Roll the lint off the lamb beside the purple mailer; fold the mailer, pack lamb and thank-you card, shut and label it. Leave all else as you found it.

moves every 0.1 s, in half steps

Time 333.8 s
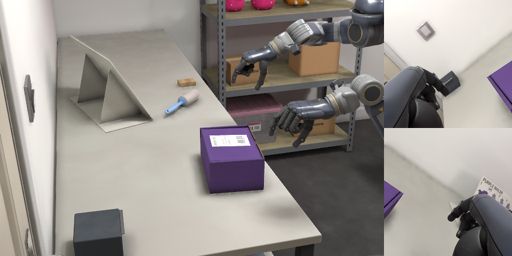C525 R542651659466594497406466491047t515505624i515589626m506543574r490540566l479539559e615631733 L557652555450587495586550508040t515491624i515416625m507456574r490460566l479461560e646687554

hold
hold
hold
hold
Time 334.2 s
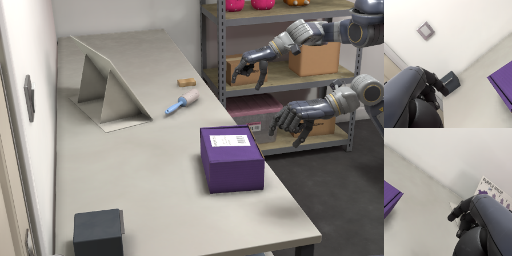C525 R542651659466594497406466491047t515505624i515589626m506543574r490540566l479539559e615631733 L557652555450587495586550508040t515491624i515416625m507456574r490460566l479461560e646687554

done
